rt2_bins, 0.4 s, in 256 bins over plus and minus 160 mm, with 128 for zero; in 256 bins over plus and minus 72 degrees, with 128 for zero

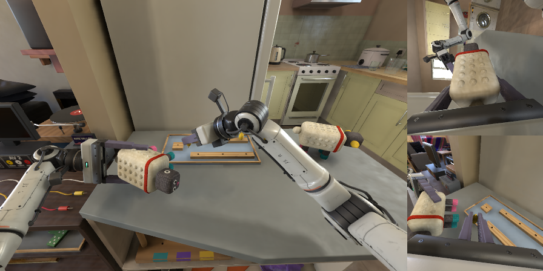R 613 -52 147, 64 50 -59, 56 -82 -10, 14. L 566 100 104, -9 -98 -18, -24 19 -95, 102. Base. Camera 158 -17 453, 83 -16 -54, -19 -98 0

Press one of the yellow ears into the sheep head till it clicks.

0 73 162 157 135 137 129 255 128 128 128 128 128 128 71 128 128 128
